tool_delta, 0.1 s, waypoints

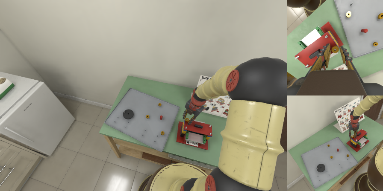R 299 805 426, 1 100 1, -68 0 73, 36. Base. Camera 974, 0 79 62, 100 0 0

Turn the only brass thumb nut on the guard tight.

R501500499500500476500 B500500500
